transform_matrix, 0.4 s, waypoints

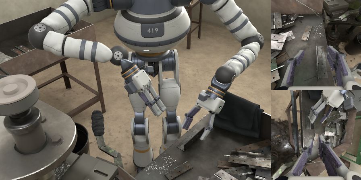R 376 -2 175, 37 53 -76, 54 54 65, 18. L 383 134 71, 45 -50 -74, -74 -67 1, 71. Camera 1159 -26 842, -80 -5 -59, -1 100 -7
right matrix: -0.756 0.536 0.375 0.376 0.649 0.544 0.531 -0.002 0.081 0.645 -0.760 0.175; gripper: 0.018
left matrix: 0.502 -0.740 0.448 0.383 -0.542 -0.673 -0.504 0.134 0.674 0.011 -0.739 0.071; gripper: 0.071

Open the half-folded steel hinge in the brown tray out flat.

right matrix: -0.756 0.533 0.379 0.376 0.649 0.544 0.531 -0.002 0.077 0.648 -0.758 0.178
left matrix: 0.493 -0.751 0.439 0.396 -0.561 -0.661 -0.499 0.118 0.665 0.000 -0.747 0.049; gripper: 0.028
